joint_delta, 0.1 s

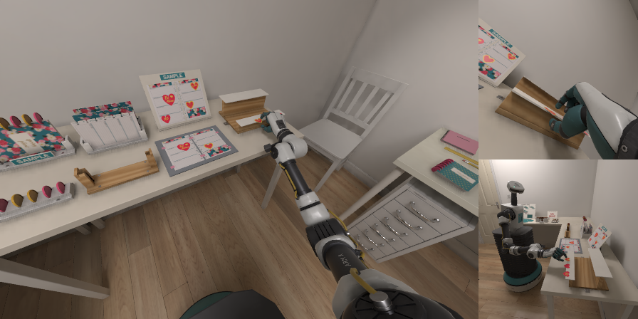R joints 34 34 85 37 -13 -4, 710 -458 849, 84 -3 -54, 54 -2 84, 13, tips 15 27 124, 15 67 126, 6 43 74, -10 40 66, -21 39 60. Torso joints 174. Base. Head -26 34. Camera 177 -43 1262, 60 -36 -71, -43 -90 9

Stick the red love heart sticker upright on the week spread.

R507496490518500477499t500500500i500500500m500500501r500500500l500500500 B500500500 E501500
